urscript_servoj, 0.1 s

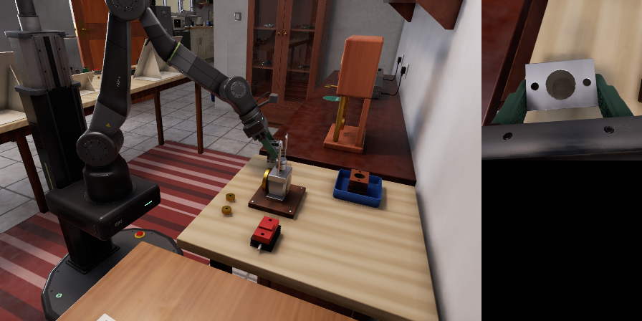R joints -38 26 99 -20 22 29, 548 264 62, 52 25 -82, 42 -91 -1, 70. Torso joints 258. Base. Camera 871 -540 448, -43 78 -45, 87 49 2
servoj([-0.6579, 0.4461, 1.7291, -0.3409, 0.3819, 0.5069])
rq_move(93)
set_torso([0.258])
set_base([0.000, 0.000, 0.0000])

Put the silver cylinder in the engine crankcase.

servoj([-0.6583, 0.3725, 1.6501, -0.3029, 0.5424, 0.4943])
rq_move(117)
